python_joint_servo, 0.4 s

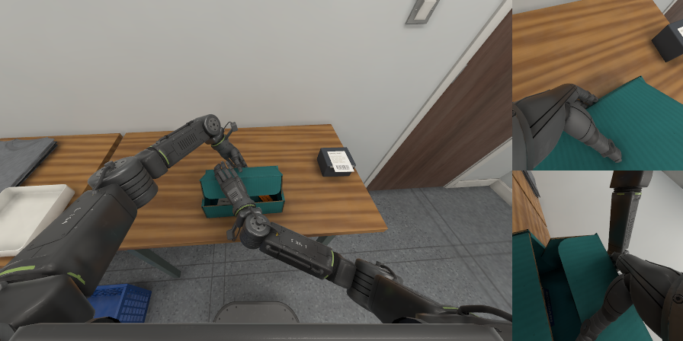R joints 22 15 -66 106 -49 -47 44, 492 83 141, 81 6 -58, 43 60 67, 81, tips 11 -31 88, 18 110 90, 3 111 91, -10 111 88, -26 105 70. L joints 67 17 -73 47 95 -74 37, 583 51 109, -64 -50 -59, -72 12 68, 81, tips 13 11 103, 18 -86 105, 3 -88 105, -11 -90 103, -24 -87 86. Torso joints 773. Base. Head 0 50. Camera 132 1 639, 64 0 -77, 0 -100 0
right.servo_j([0.376, 0.260, -1.146, 1.856, -0.853, -0.817, 0.768])
right.gripper.move(0.081)
right.move_thumb(0.011, -0.031, 0.088)
right.move_index(0.018, 0.110, 0.090)
right.move_middle(0.003, 0.111, 0.091)
right.move_ring(-0.010, 0.111, 0.088)
right.move_little(-0.026, 0.105, 0.070)
left.servo_j([1.176, 0.292, -1.272, 0.815, 1.658, -1.293, 0.643])
left.gripper.move(0.081)
left.move_thumb(0.013, 0.011, 0.103)
left.move_index(0.018, -0.086, 0.105)
left.move_middle(0.003, -0.088, 0.105)
left.move_ring(-0.011, -0.090, 0.103)
left.move_little(-0.024, -0.087, 0.086)
torso.move(0.773)
base.move(0.000, 0.000, 0.000)
head.move(0.001, 0.874)

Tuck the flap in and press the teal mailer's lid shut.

right.servo_j([0.383, 0.259, -1.143, 1.847, -0.851, -0.806, 0.771])
right.move_thumb(0.011, -0.030, 0.089)
right.move_middle(0.003, 0.110, 0.091)
right.move_little(-0.025, 0.105, 0.069)
left.servo_j([1.175, 0.294, -1.273, 0.819, 1.657, -1.292, 0.646])
left.move_thumb(0.012, 0.009, 0.104)
left.move_index(0.018, -0.089, 0.104)
left.move_middle(0.003, -0.085, 0.107)
left.move_ring(-0.010, -0.087, 0.103)
left.move_little(-0.024, -0.088, 0.086)
